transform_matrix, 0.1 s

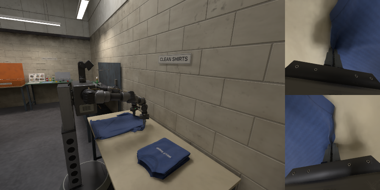R 660 -160 15, 0 0 -100, 86 -50 0, 3. L 673 135 14, 0 0 -100, -95 -30 0, 4. Base. Camera -84 -1366 722, 49 84 -24, 86 -50 2
right matrix: 0.502 0.865 0.003 0.660 0.865 -0.503 0.002 -0.160 0.004 0.002 -1.000 0.015; gripper: 0.003
left matrix: 0.302 -0.953 0.001 0.673 -0.953 -0.302 -0.003 0.135 0.003 0.000 -1.000 0.014; gripper: 0.004
base: 0.000 0.000 0.000

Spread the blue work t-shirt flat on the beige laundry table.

right matrix: 0.501 0.865 0.000 0.659 0.865 -0.501 0.002 -0.159 0.002 -0.001 -1.000 0.011; gripper: 0.005
left matrix: 0.302 -0.953 0.000 0.674 -0.953 -0.302 -0.002 0.135 0.002 0.001 -1.000 0.012; gripper: 0.006
